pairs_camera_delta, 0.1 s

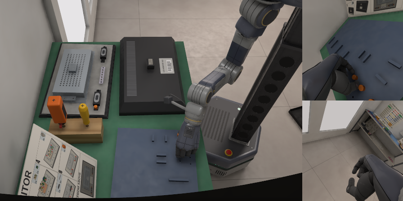R 243 -856 1760, -4 61 79, -42 -73 54, 4, tips 18 33 106, 18 61 108, 7 43 74, -10 40 66, -22 39 60. L 108 187 1015, -5 61 79, 29 -75 60, 13, tips 15 -27 124, 15 -66 126, 7 -43 74, -10 -40 66, -21 -39 60. Base. Camera 935, 4 -61 -79

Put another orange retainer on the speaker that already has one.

R: position x=+0 y=+0 z=+0 | L: position x=+0 y=+0 z=+0 grip=-5 thumb thumb_x=+0 thumb_y=-5 thumb_z=+0 index index_x=+0 index_y=+6 index_z=+0 middle middle_x=+0 middle_y=+0 middle_z=+0 ring ring_x=+0 ring_y=+0 ring_z=-1 little little_x=+0 little_y=+0 little_z=+0
